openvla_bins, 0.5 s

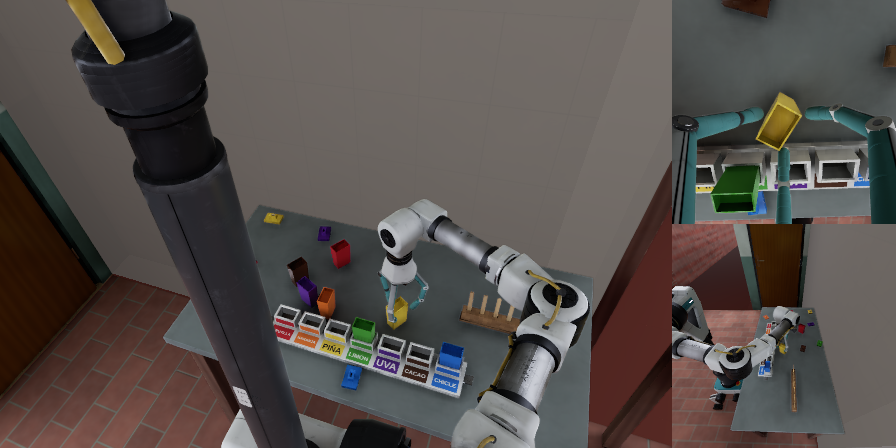R 167 222 1264, 9 71 69, 59 53 -62, 56, tips 0 -34 200, 30 18 199, -30 17 200. Base. Camera 1131, -8 -71 -70

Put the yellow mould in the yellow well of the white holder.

128 131 131 128 128 128 55 128 135 128 123 125 128 134 124 128 128 128 128
